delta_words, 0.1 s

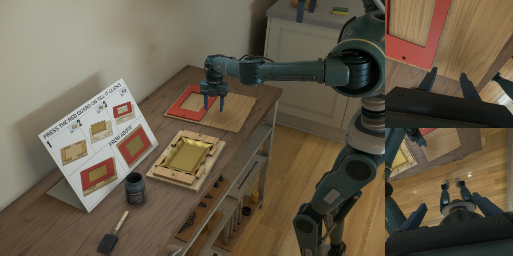R 399 499 1404, 0 100 0, 54 0 84, 110. L 91 924 1458, 1 100 -1, 97 -1 -26, 55. Base. Camera 999, 0 58 82, 100 0 0

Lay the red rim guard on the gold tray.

R right 0 L right 0 tipaway 0 B505500494
